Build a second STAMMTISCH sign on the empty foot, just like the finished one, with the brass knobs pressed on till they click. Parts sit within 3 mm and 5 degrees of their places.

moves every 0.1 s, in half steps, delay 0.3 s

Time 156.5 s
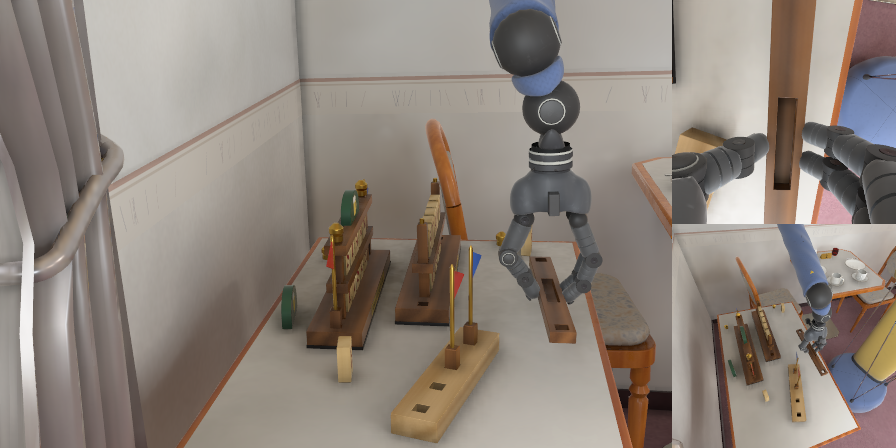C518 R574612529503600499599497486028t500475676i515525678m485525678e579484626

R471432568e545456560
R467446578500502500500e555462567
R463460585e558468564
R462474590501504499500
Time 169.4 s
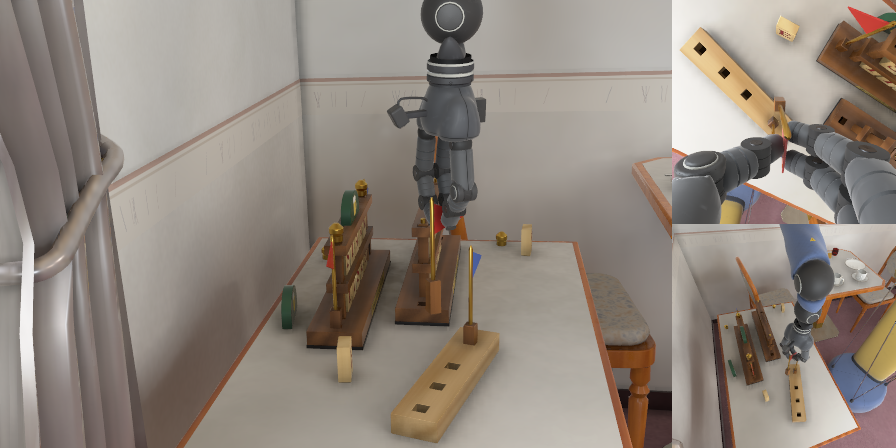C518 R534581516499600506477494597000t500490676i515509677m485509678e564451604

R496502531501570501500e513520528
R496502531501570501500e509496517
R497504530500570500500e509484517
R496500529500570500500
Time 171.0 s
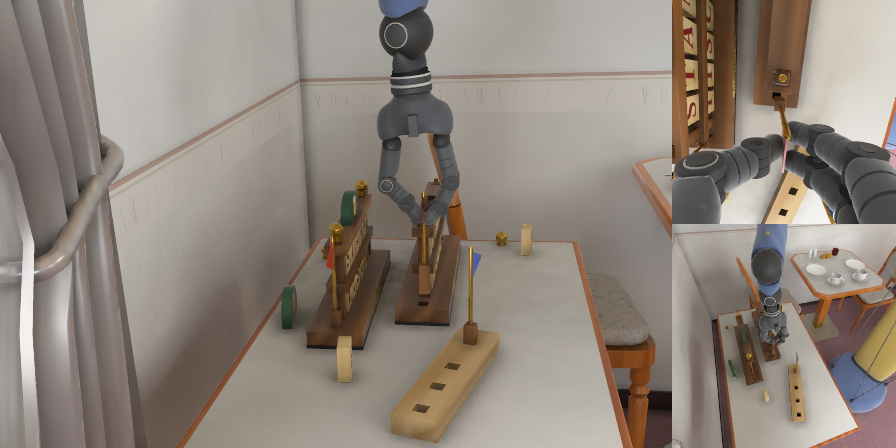C518 R529589546508600498598492484000t500490676i515509677m485509678e578461628

hold
hold
hold
R501498499
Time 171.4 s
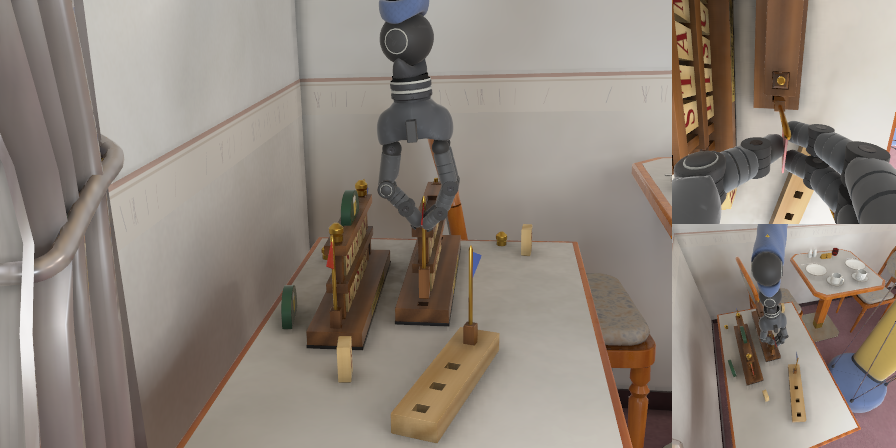C518 R529591546507600499598493481000t500490676i515509677m485509678e578461629

R497500500499502499500
R494502503498504496500
R496502504498504496500t500517492m500485493
R499504501
R501506499500502500500
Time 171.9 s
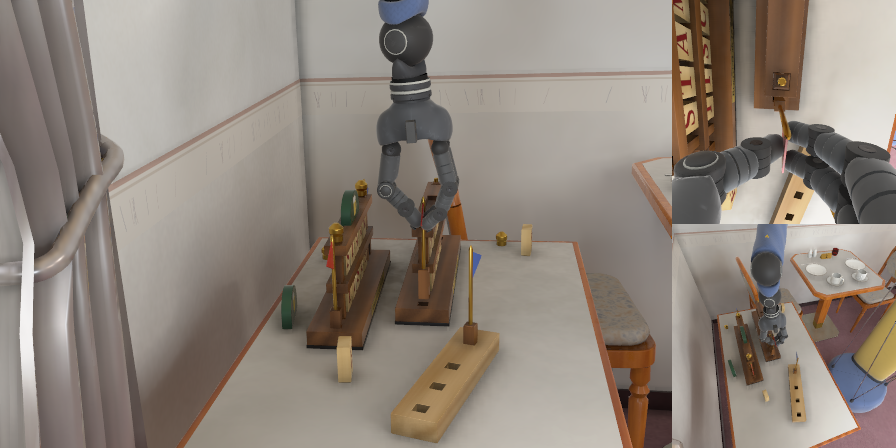C518 R529591546508600498598492481000t500490676i515509677m485509678e578462629

R503508497
R504508498
R503508500
R501508499
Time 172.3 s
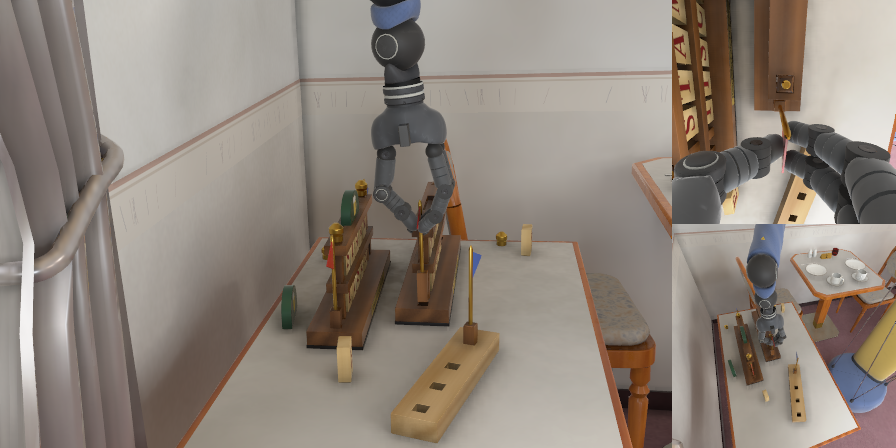C518 R528593547510599497597490479000t500490676i515509677m485509678e578463628

R503512500
R503496500
hold
hold
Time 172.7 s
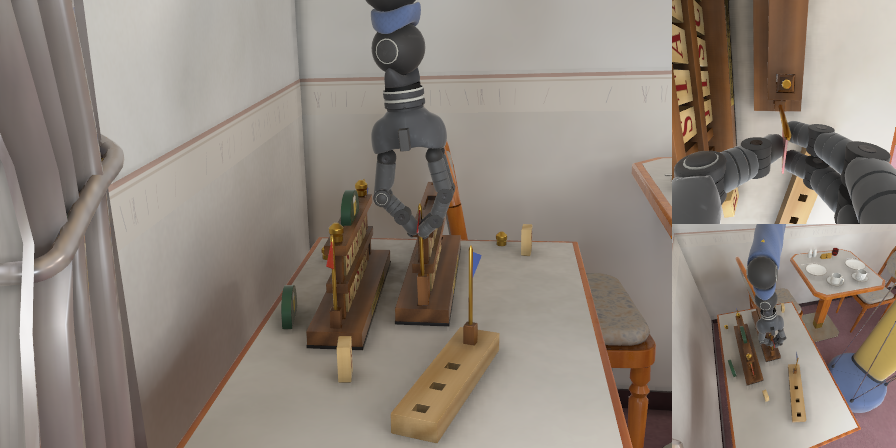C518 R527594547510599497597490479000t500490676i515509677m485509677e578464628

hold
hold
hold
R504490498
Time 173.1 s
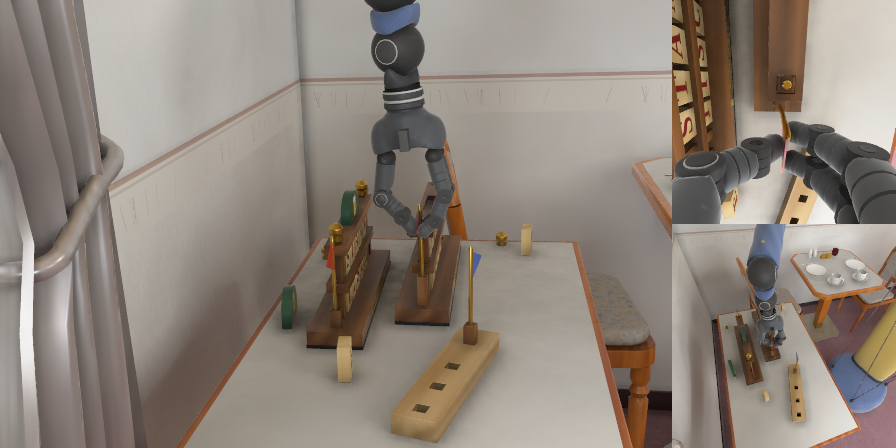C518 R527594547510599497597490479000t500490676i515509677m485509677e578464628

R503484500
hold
hold
R503496497
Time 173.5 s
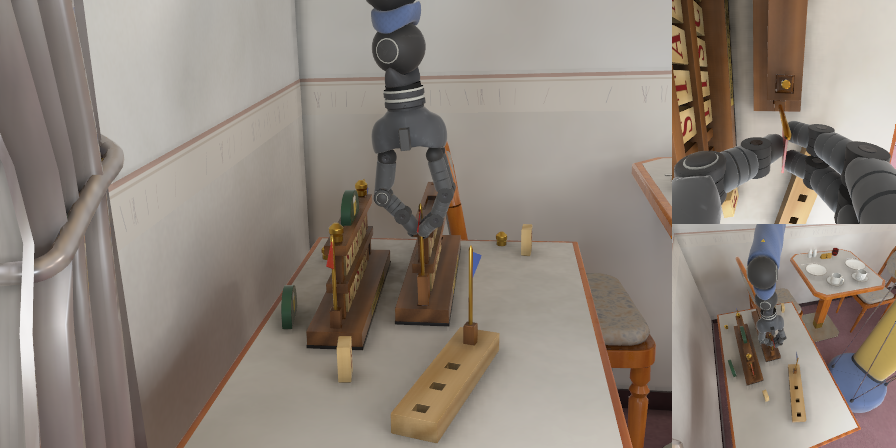C518 R528594547510599497597490479000t500490676i515509677m485509677e578464628

hold
hold
R504500501501498501500
R506502503502498504500
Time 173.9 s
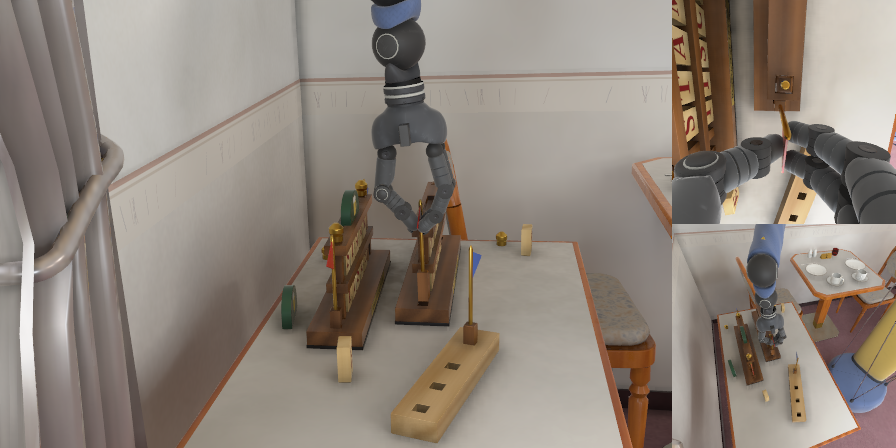C518 R528592547510599497597490479000t500490676i515509677m485509677e578463629

R504504501
R504506498
R503508497
R501508499
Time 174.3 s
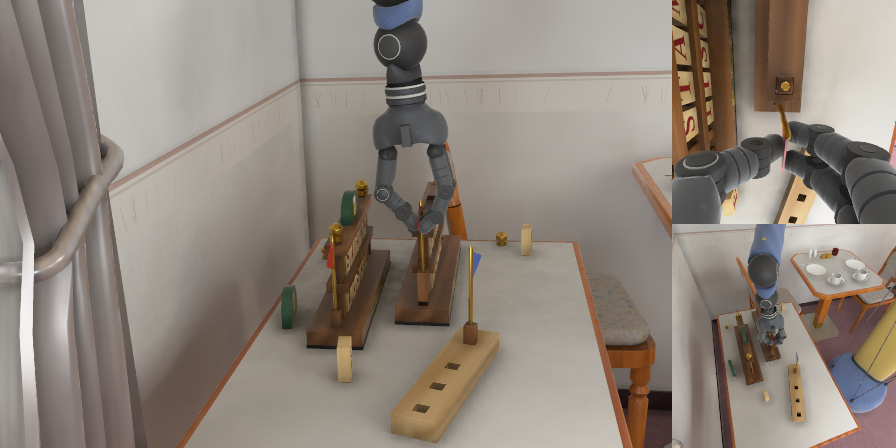C518 R528593547508600498597491479000t500490676i515509677m485509677e579463629

R501506499
R501506499
R501506499
R503508500
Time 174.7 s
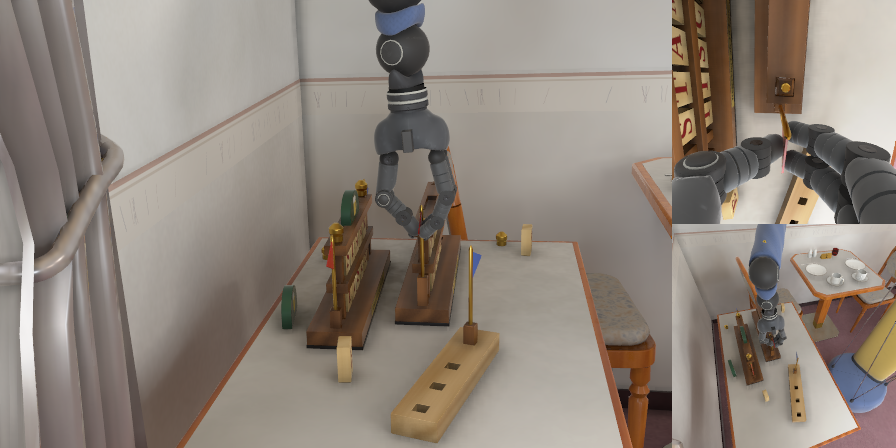C518 R528595547508600498598492480000t500490676i515509677m485509677e578464629

R504508498
R503508497
R501508499
R501508499
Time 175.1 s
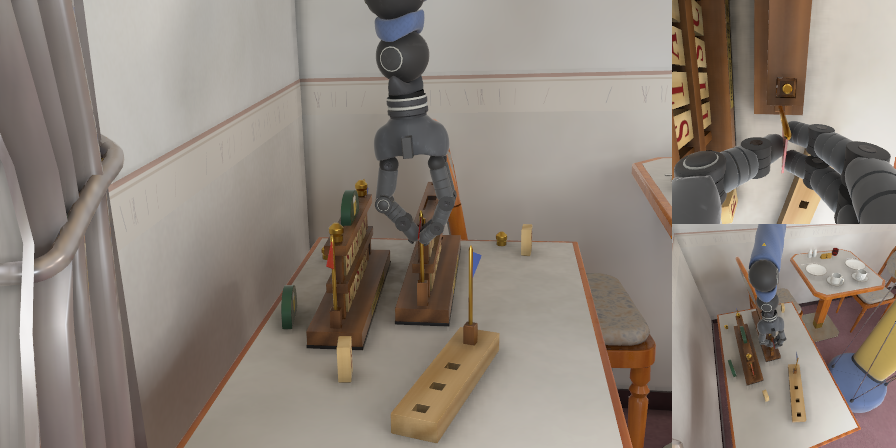C518 R528597547508600498598492480000t500490676i515509677m485509677e578466629

R503508497
R504508498
R501496499
R503496500
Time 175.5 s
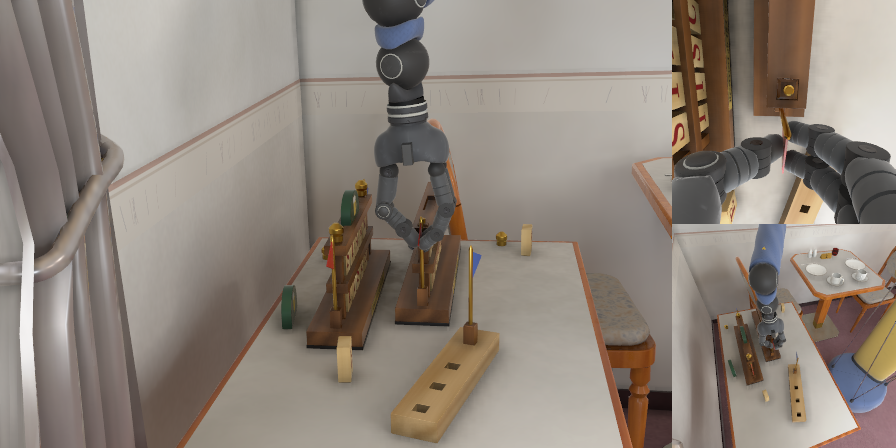C518 R528600547508600498598492480000t500490676i515509677m485509677e578467628

hold
hold
hold
hold
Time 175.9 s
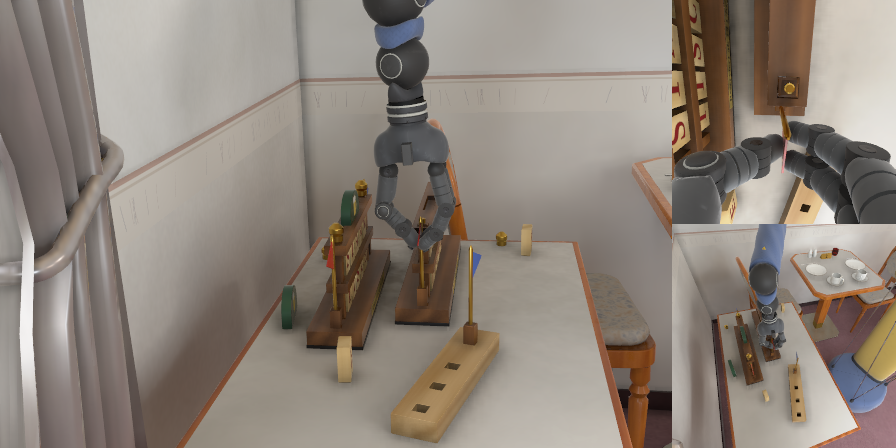C518 R528600547508600498598492480000t500490676i515509677m485509677e578467628

Rt500514493i500488495m500487494
R503498500t500506498i500495498m500495498
Rt500499500i500501500m500501500
Rt500498500i500502500m500502500
Rt500497500i500503500m500503500
Rt500496500i500504500m500504500
Rt500493500i500507500m500507500
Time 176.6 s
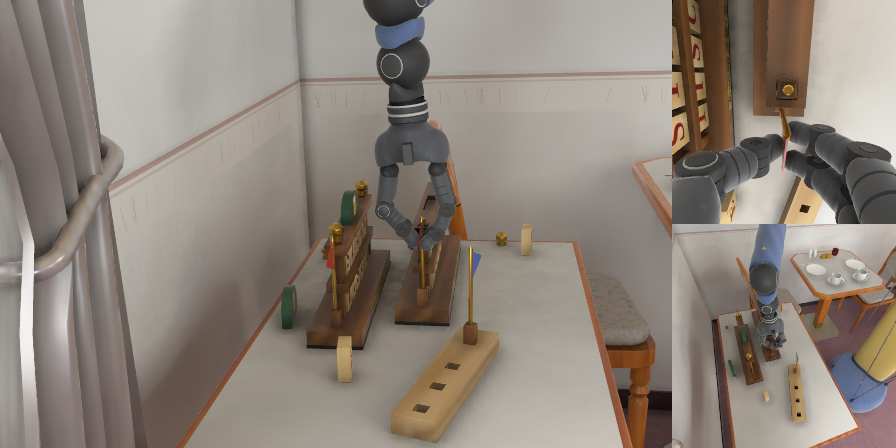C518 R528599547508600498598492480000t500489676i515510678m485510678e578467628

hold
hold
hold
hold
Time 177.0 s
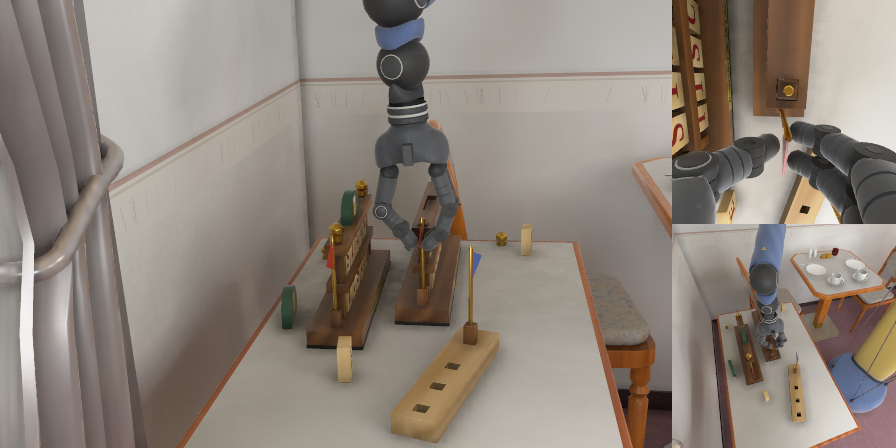C518 R528600547508600498598492479007t500484676i515514678m485514678e578467628

R503484497
R503470497
R505452494500502500500
R509442490500504500500
R515444478500506500500
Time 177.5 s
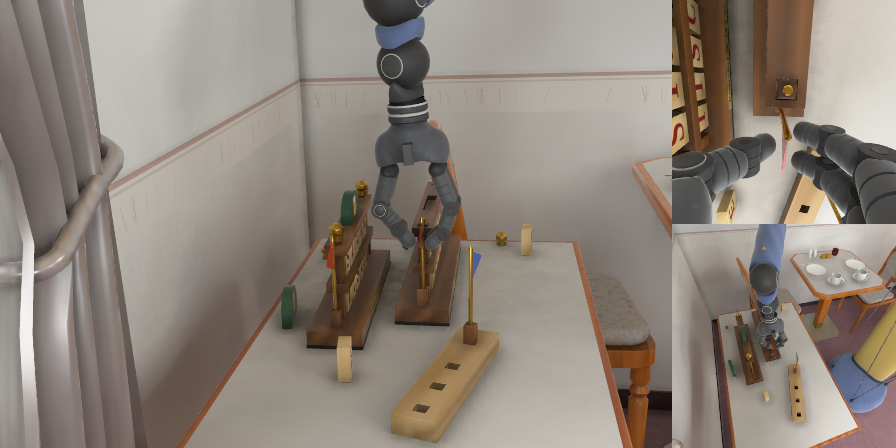C518 R528599547508600498598492480015t500481676i515518678m485518678e578467628

R521454468501508499500e490470488
R529468453503512500500
R534476442501516501500e482476475
R544490434500518500500e479488473
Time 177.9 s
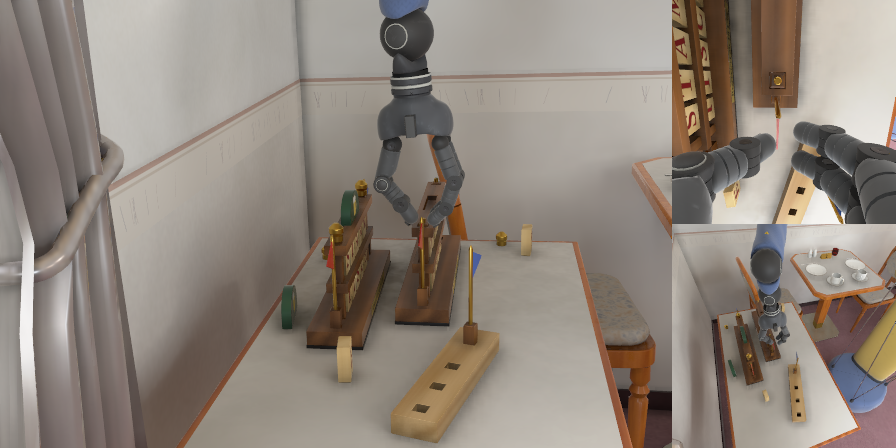C518 R530588545507600497597492477015t500481676i515518678m485518678e579462630

R548496427500520500500e476504467
R545510433500518500500
R536516446500512500500
R523520466500508500500
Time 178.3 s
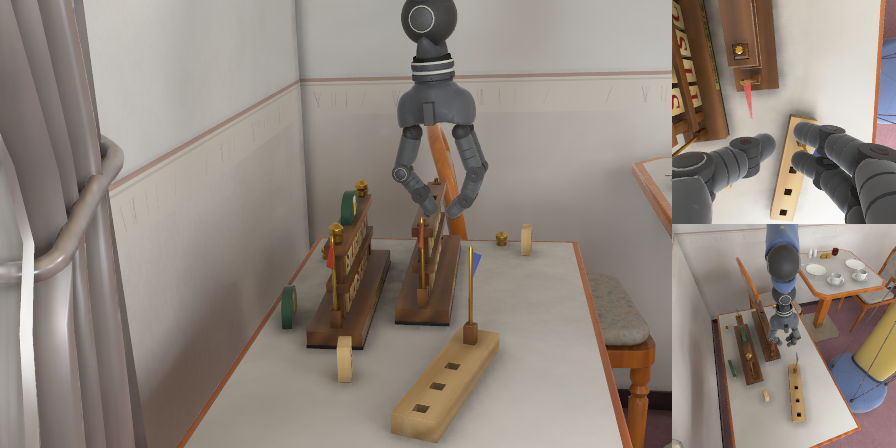C518 R535583535507600497594493468015t500481676i515518678m485518678e575456625

R511520485
R507514495
hold
hold
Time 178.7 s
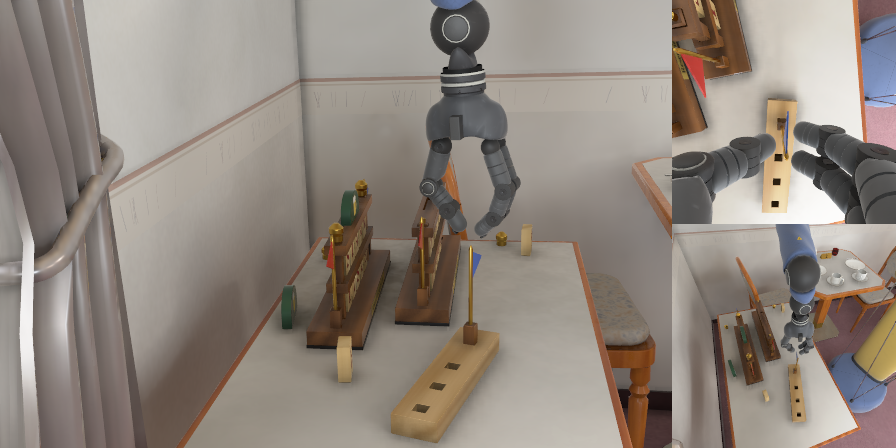C518 R544587522506600497590493456015t500481676i515518678m485518678e571460618

R501508496
R503522494
R503534494
R504538496499502501500
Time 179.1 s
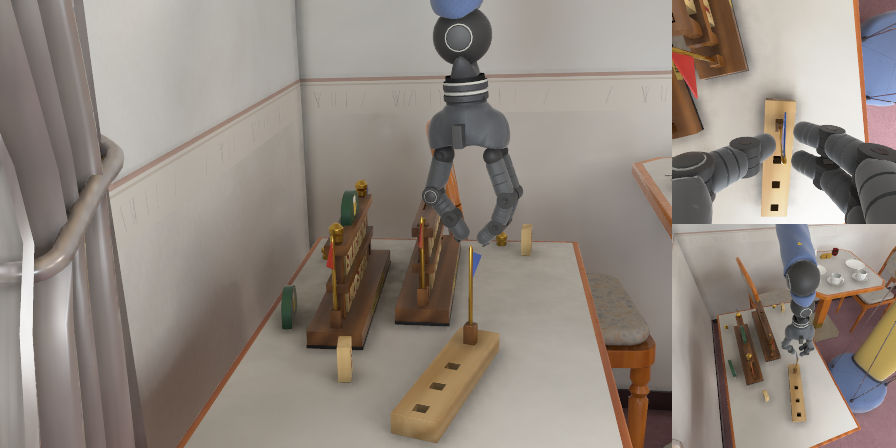C518 R545589522506600497589493456015t500481676i515518678m485518678e571462618

R504532498e500518497
R503520500
hold
R504500498
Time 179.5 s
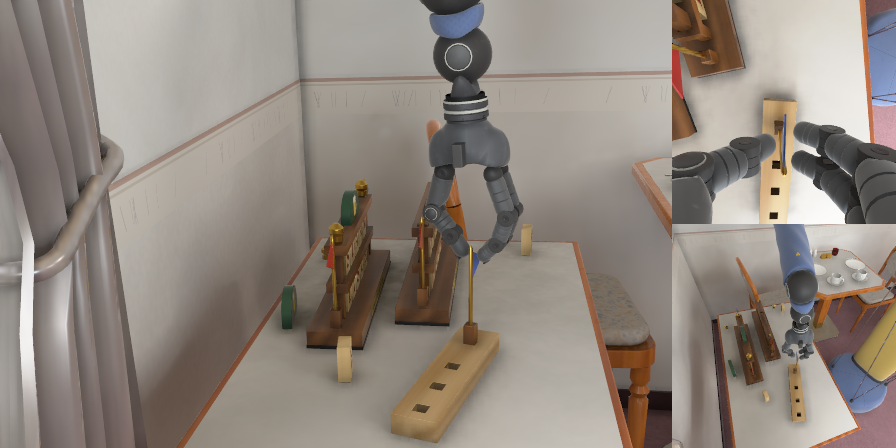C518 R545596521506600497589493455015t500481676i515518678m485518678e571466617

R503498497
hold
Rt500503500i500497500m500497500
Rt500504500i500496500m500496500
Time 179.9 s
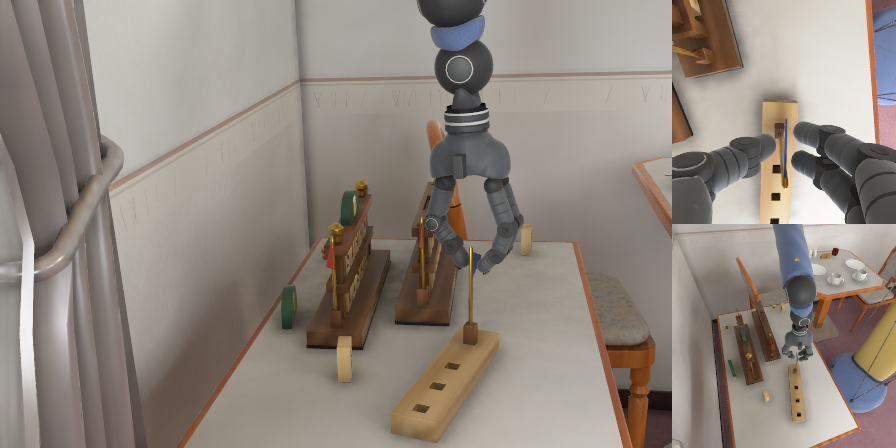C518 R545599521506600496589493455015t500481676i515518678m485518678e571467616

Ri500496500m500496500
Rt500504500i500496500m500496500
Rt500504500i500496500m500496500
Rt500504500i500496500m500496500
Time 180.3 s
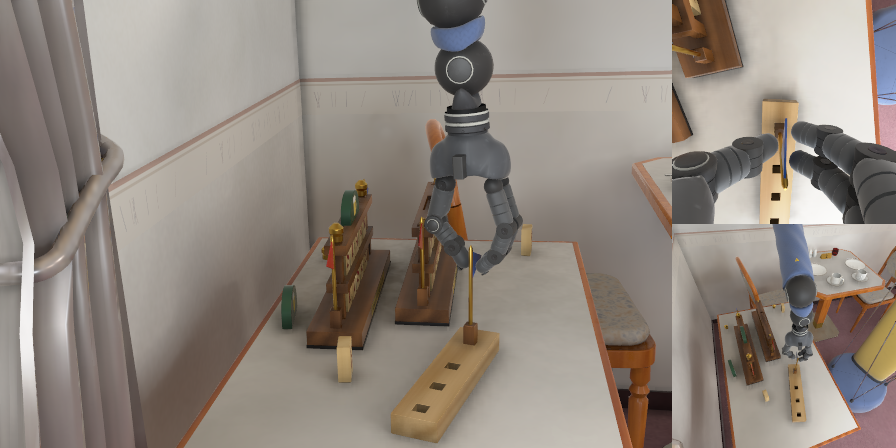C518 R545599521506600496589493455010t500484676i515515678m485516678e570467616

Rt500504500i500496500m500496500
Rt500504500i500496500m500496500
Rt500499500i500499500m500499500
Rt500506497i500495498m500495498
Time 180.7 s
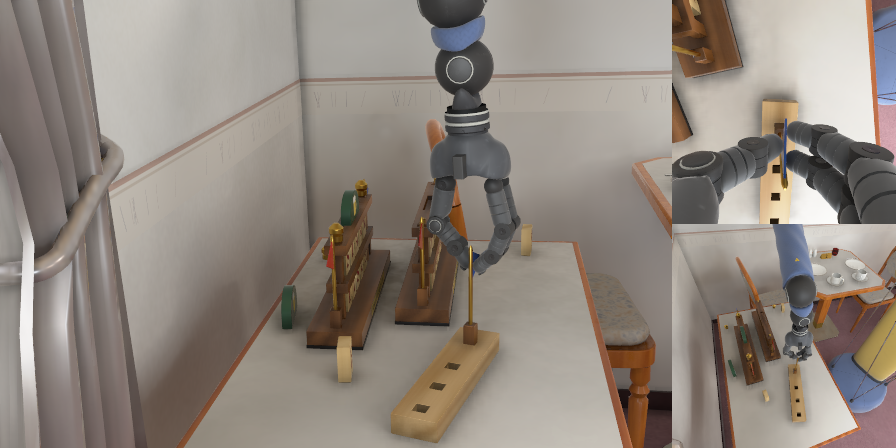C518 R545599521506600496589493455001t500488676i515511678m485511678e570467616

Rt500513493i500490495m500490495
Rt500519490i500486493m500487493
R501494499t500517491i500487494m500487494
R501480499t500517492
R503464500
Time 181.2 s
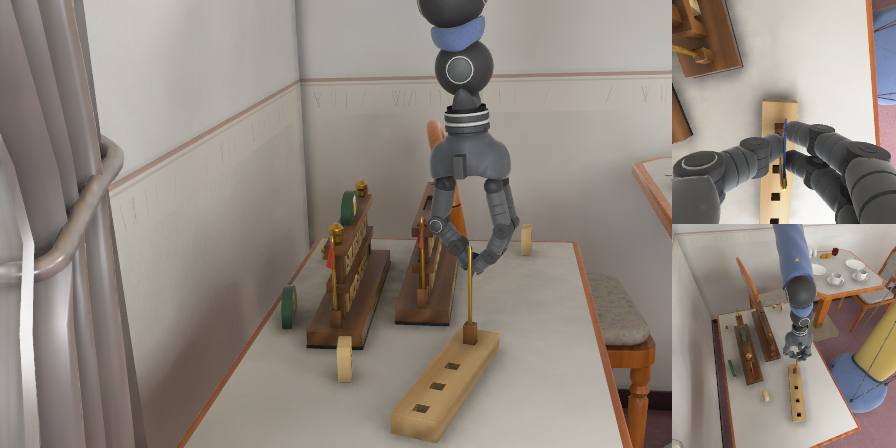C518 R545599521506600496589493455000t500490676i515509677m485509677e570467616

R503448500
R503434506
R503420524501498499500
R504418549501496499500e529450548
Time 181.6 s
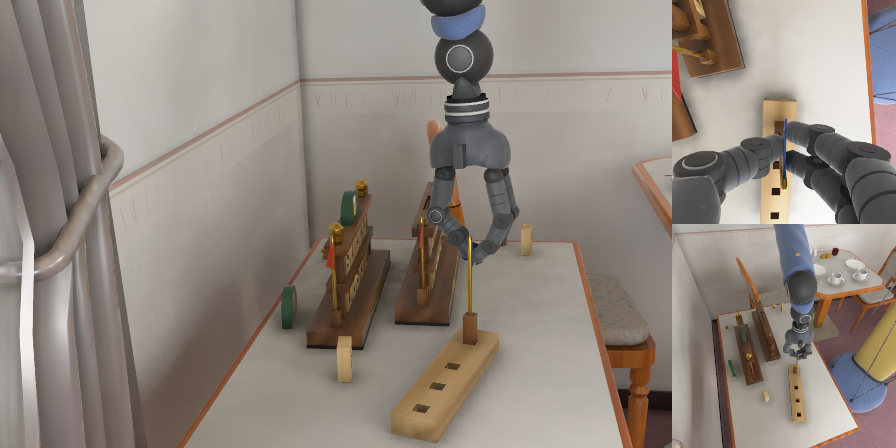C518 R545596521506600496589493455000t500490675i515509677m485509677e571466617

R503430573500496500500e546458566
R504446588500494500500e554470574
R503460595501494499500e556478570
R503468598501494499500e560484571
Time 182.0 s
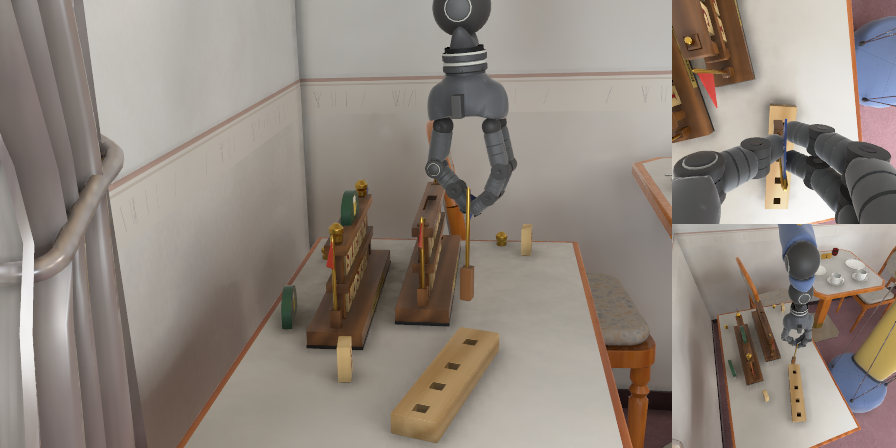C518 R545580527506600497590493456000t500490675i515509677m485509677e575456624

R503470598501494499500e561486567
R503468598501494499500
R502468599501492501500
R503470598501492501500
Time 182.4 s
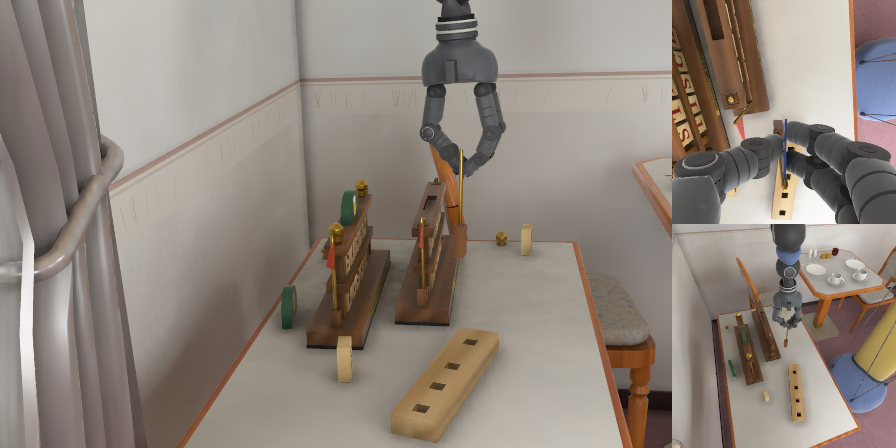C518 R545570550506600496592493461000t500490675i515509677m485509677e588451640

R503468598501492499500e563492552
R505468599501492499500e562490545
R503468598503492500500e564494548
R503470598503494500500e561498542
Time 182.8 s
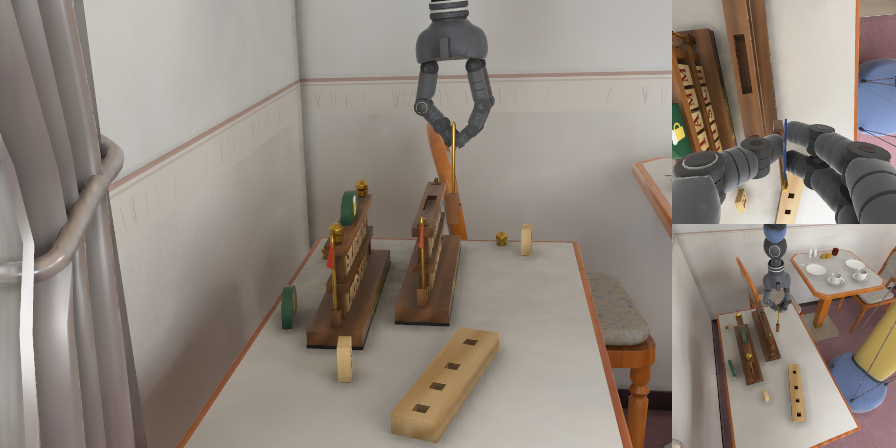C518 R545565570506600497594493466000t500490675i515509677m485509677e602449654

R503470598501494501500e560500535
R505470599501492499500e560500535
R503468600501492499500
R502470599503494500500
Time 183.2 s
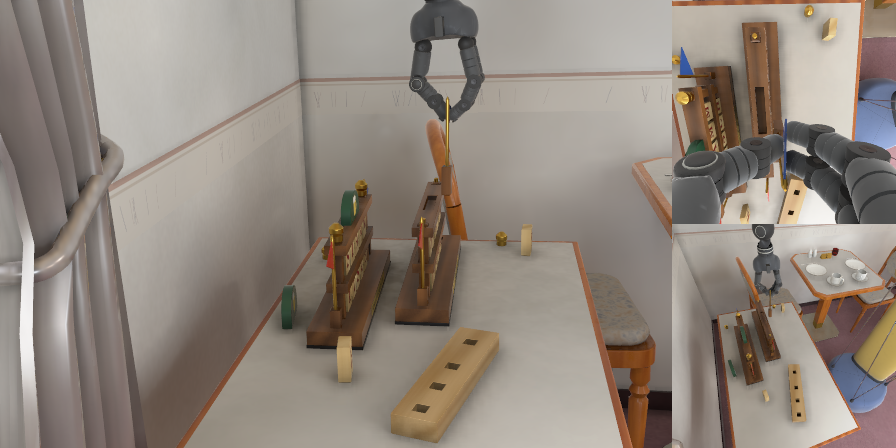C518 R545558595506600497596493472000t500490675i515509677m485509677e617447665

R502480599501494501500e546498523
R505492599501494501500e540490518
R504516593503496500500
R504540585503496500500
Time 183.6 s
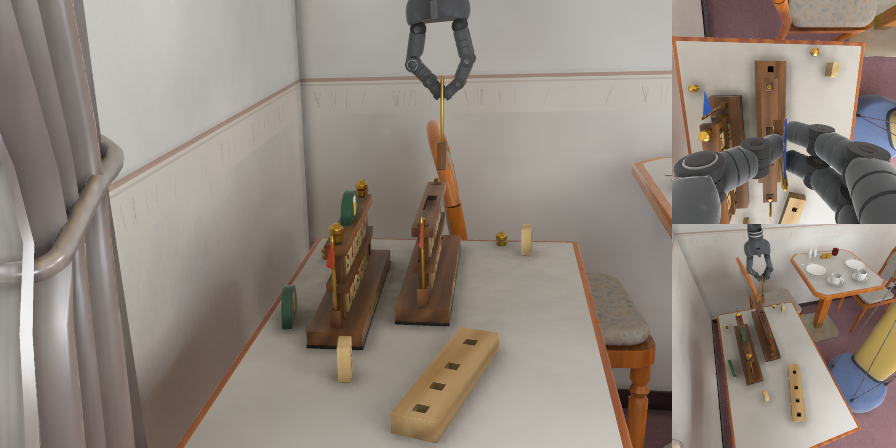C518 R546552617506600497597493477000t500490675i515509677m485509677e630447672

R502566564
R502586537501498501500
R501596514501498501500
R503598503e478518491
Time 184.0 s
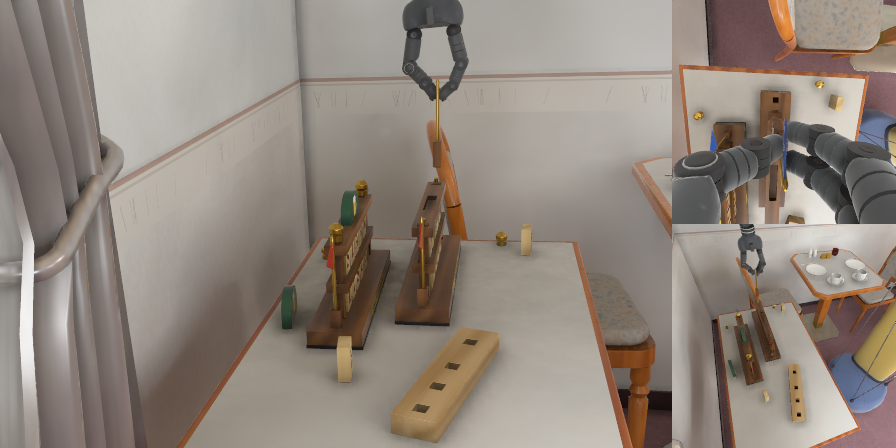C518 R546558637507600498598493480000t500490675i515509677m485509677e638448676

R504588496e476512491
R501570496
R504552496
R503534497
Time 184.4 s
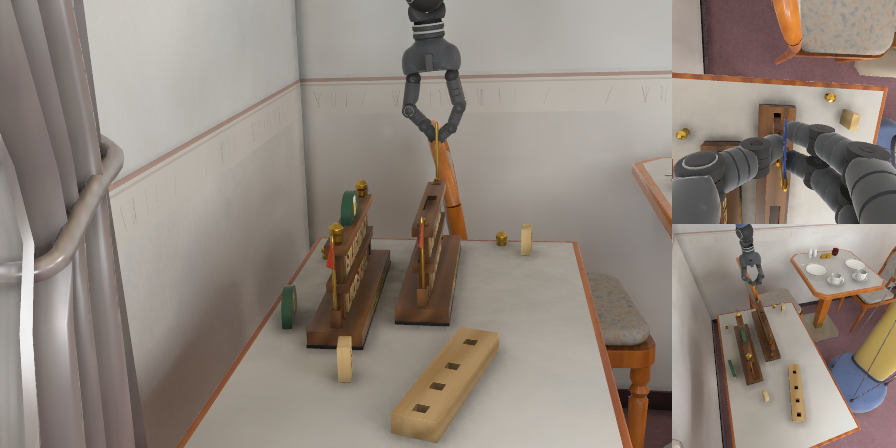C518 R546580641507600498598492481000t500490675i515509677m485509677e635452675

R503512497
R503500497
hold
hold
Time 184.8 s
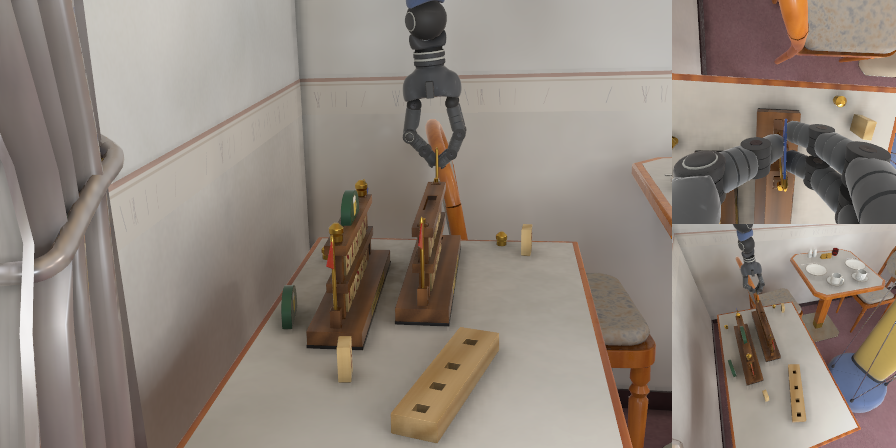C518 R546590641507600498598493481000t500490675i515509677m485509677e632455673

R501498496
R501502493500500497500
R501506493
R501506496499500499500
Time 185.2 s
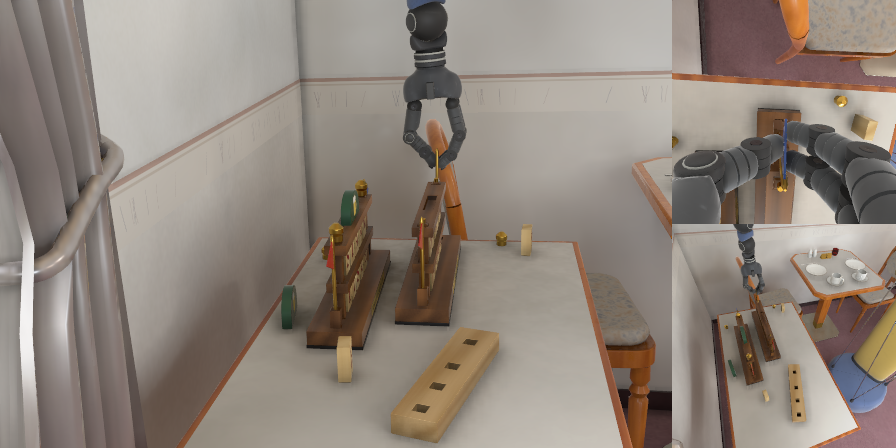C518 R546591641507600498598493481000t500490675i515509677m485509677e632455673

R503506497
R503506497
R503506497
R501506499
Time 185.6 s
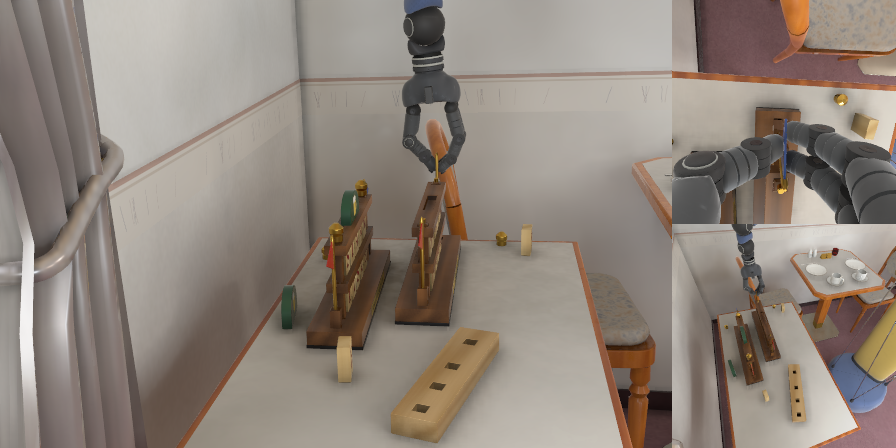C518 R546593640508600497598491481000t500490675i515509677m485509677e630456673

R501508499
R503508497
R501496499
R501496499
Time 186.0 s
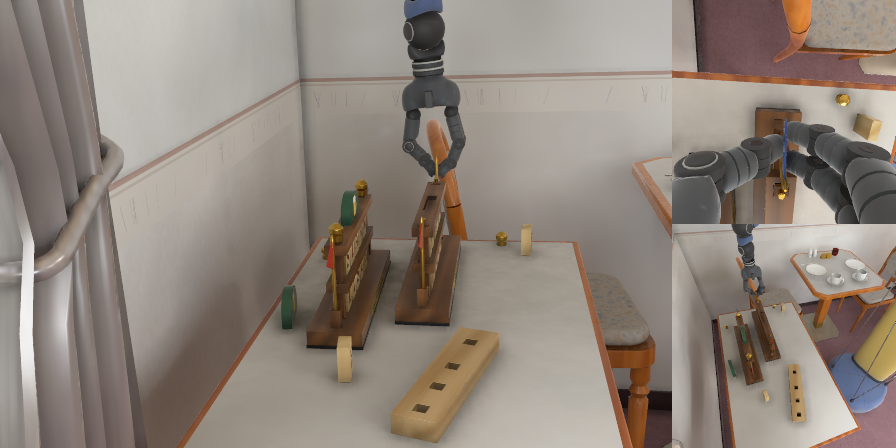C518 R546594640508600497598492481000t500490675i515509677m485509677e629456672

hold
hold
hold
hold
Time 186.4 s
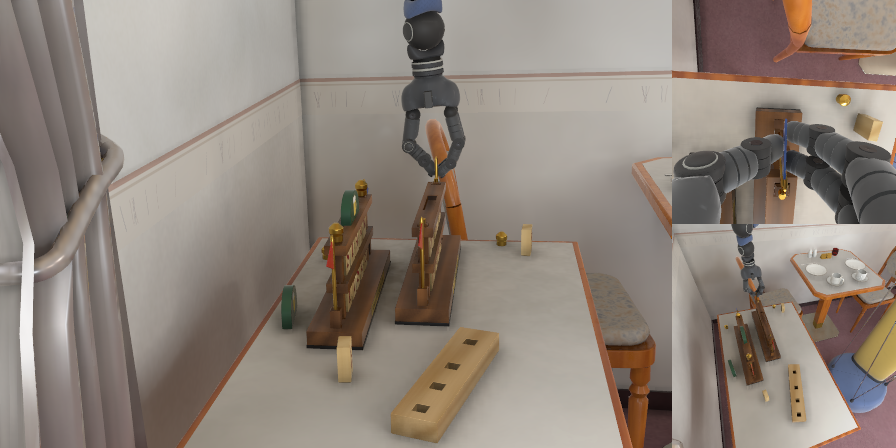C518 R545595640508600497598491481000t500490675i515509677m485509677e629456672

hold
R504496498
R507496498501500501500
R507500498
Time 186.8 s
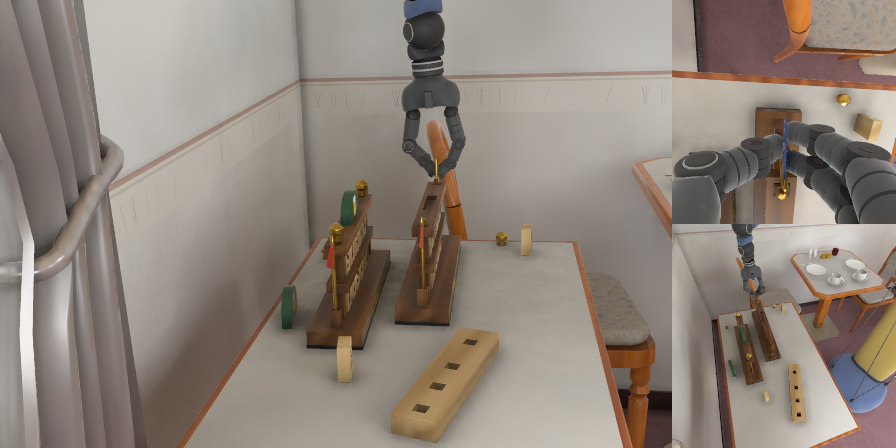C518 R546595640508600497598492481000t500490675i515509677m485509677e629456672

R504504498
R503506497
R503506497
R501506499
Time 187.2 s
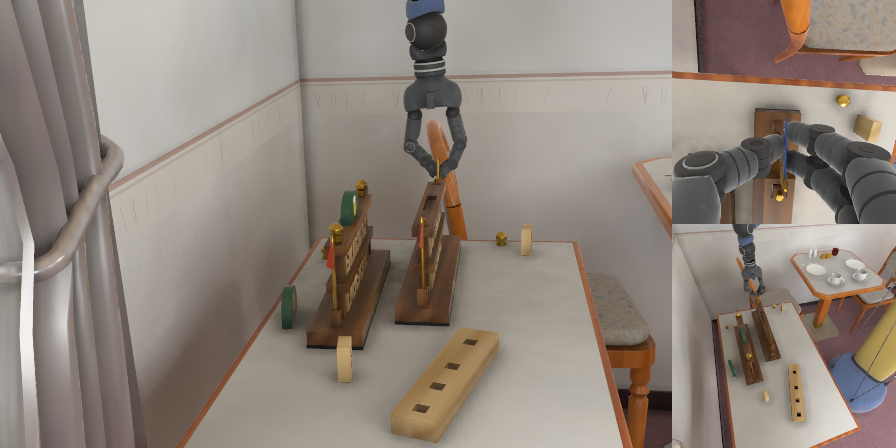C518 R546595640508600498598492481000t500490675i515509677m485509677e630456673

R501504499
R503504497
R503506497t500516492i500486493
R503506500
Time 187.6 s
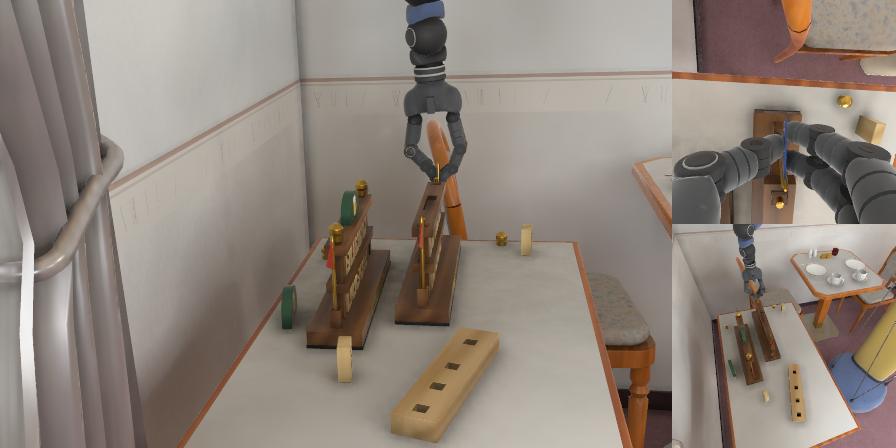C518 R546597640508600498598492481000t500490675i515509677m485509677e629457672

R503506500
R503506497
R503506497
R503508497
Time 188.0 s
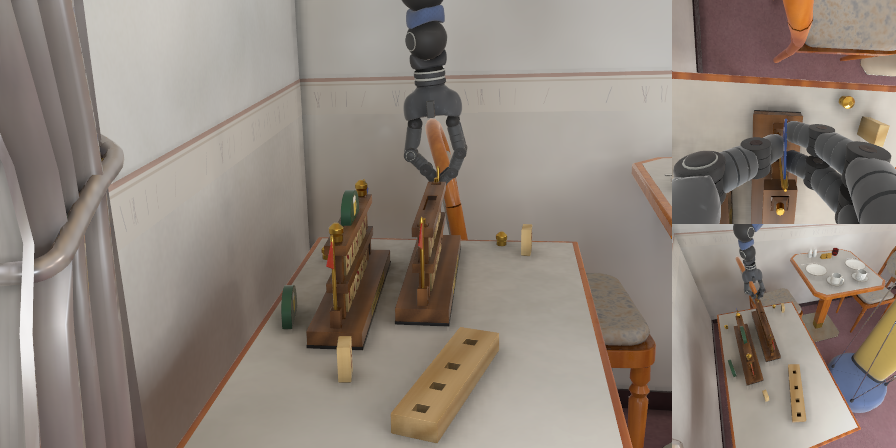C518 R546599640508600498598492481000t500490675i515509677m485509677e629458672

R501496499
hold
hold
hold
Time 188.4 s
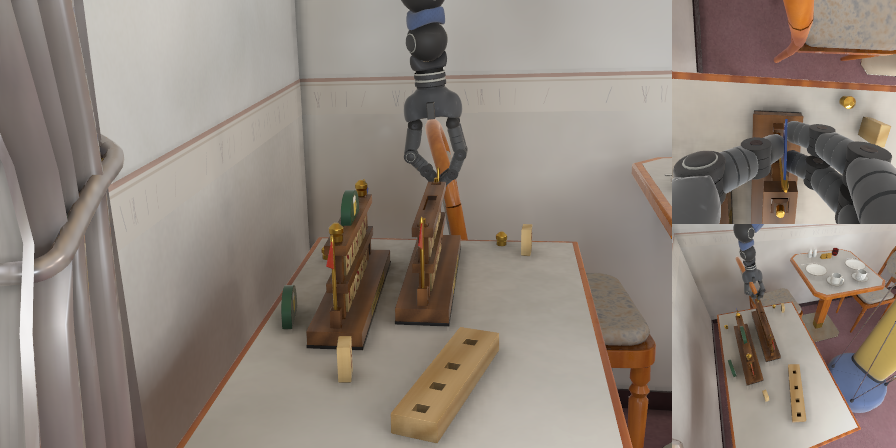C518 R546600640508600498598492481000t500491675i515509677m485509677e628458672

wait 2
Rt500511495i500490496m500491496
Rt500503499i500497499m500497499
Rt500499500i500501500m500501500
R504498498t500498500i500502500m500502500
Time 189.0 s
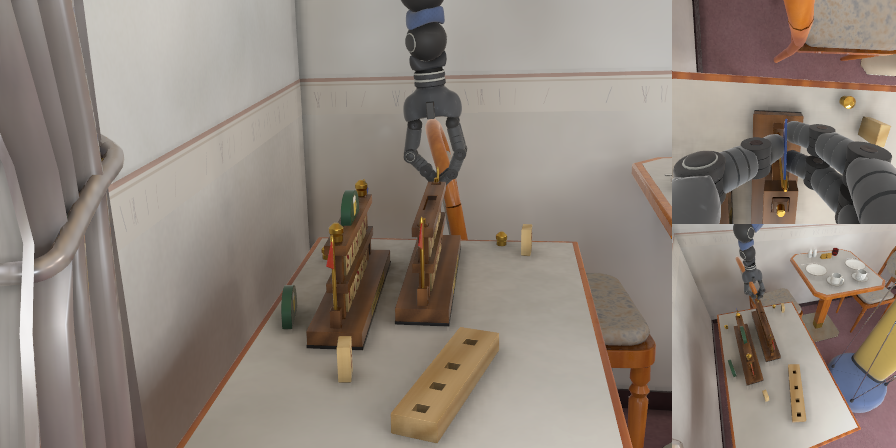C518 R546599640508600498598492481000t500490675i515510677m485510677e629458672

Rt500497500i500503500m500503500
Rt500496500i500504500m500505500
Rt500487500i500512500m500512500
Rt500489501
Ri500508501
Rt500497501m500504501
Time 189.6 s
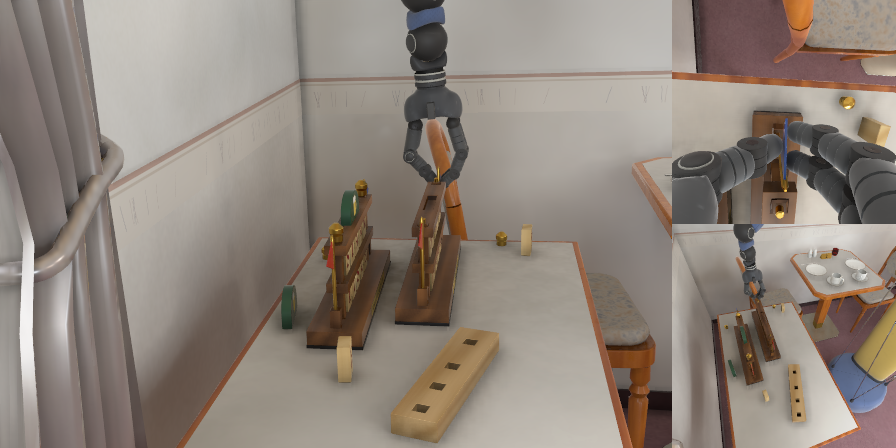C518 R546600640508600498598492481004t500487676i515513677m485513677e629458672

R501492499t500498500
R503478497i500501500
R506460497501498501500
R515444498501494501500
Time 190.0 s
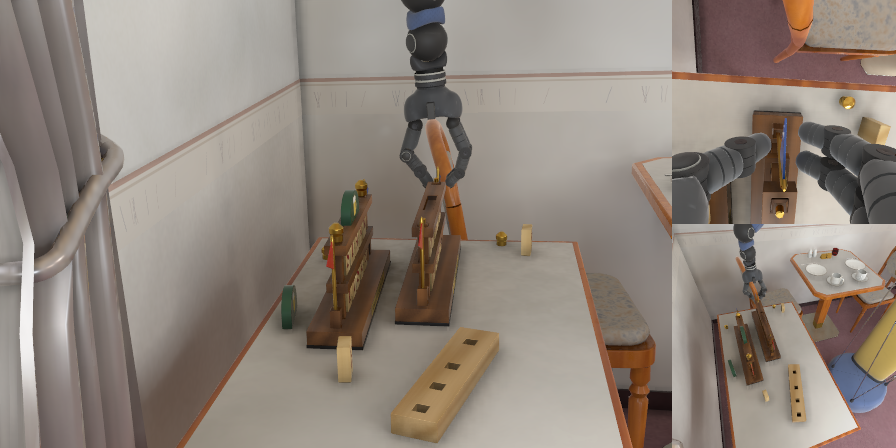C518 R546600640508600498598492481025t500476677i515523678m485523678e629458672

R530440500500490500500
R548454501500484500500
R565476500501478501500
R578500501500472503500
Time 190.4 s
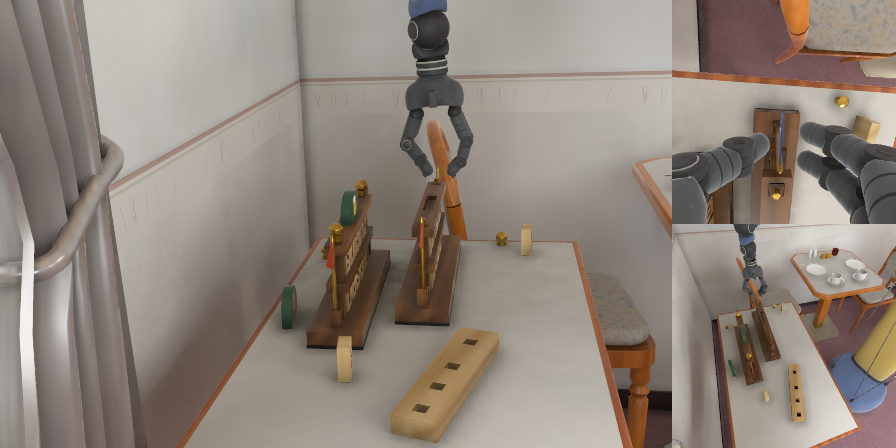C518 R547592640507600499598493483027t500474676i515524678m485524678e633456674

R581518501500468503500
R572532501500468503500
R558544499500468503500
R548562498499470501500
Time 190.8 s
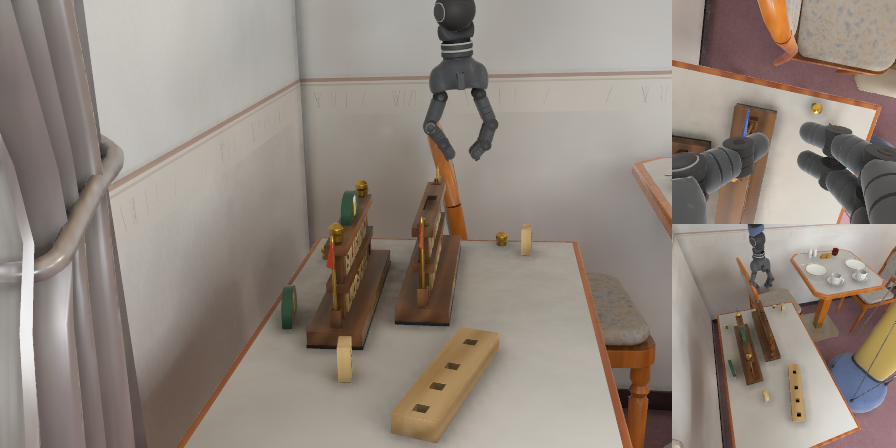C518 R558586640505600500600495496027t500474676i515524678m485524678e647457679

R538576500499472501500
R527576500500480503500e486506498
R517568499500488503500e477506493
R507546498e481508494
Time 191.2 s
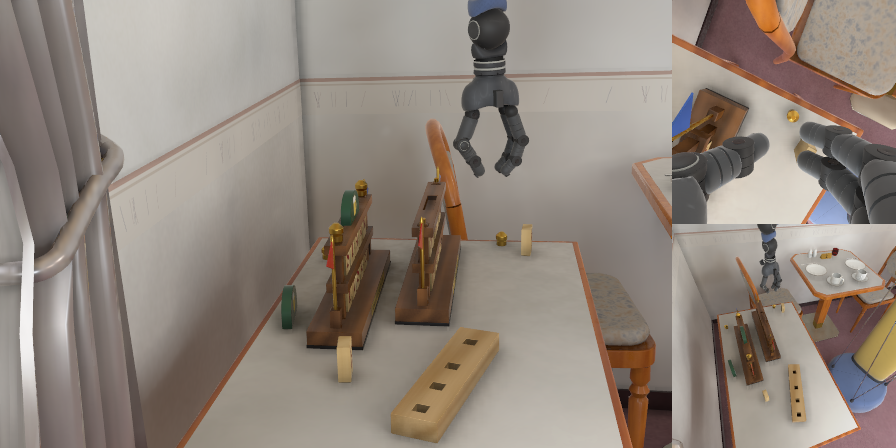C518 R573597641503600501597497523027t500474676i515524678m485524678e655460682

R507530498e488514495
Re499510499
R503500500
R501496499
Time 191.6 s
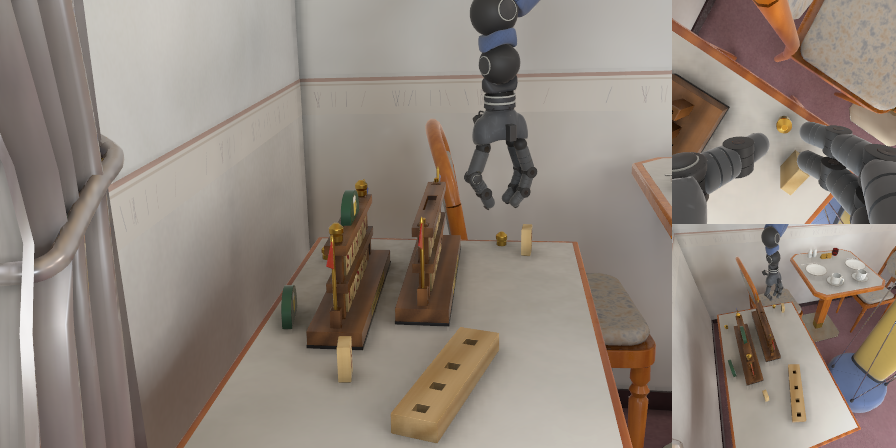C518 R577613641502600501594498534027t500474676i515524678m485524678e652461681

hold
R501502499e500514500
R501516496
R501534493500502497500
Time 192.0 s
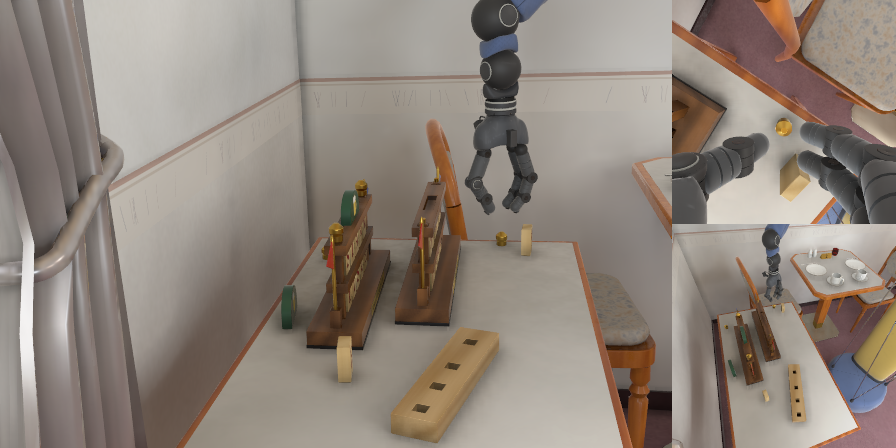C518 R577614641502600501594498533027t500474676i515524678m485524678e652462681

R498548493
R500556494500500500500
R503546497
R503530497e487520494
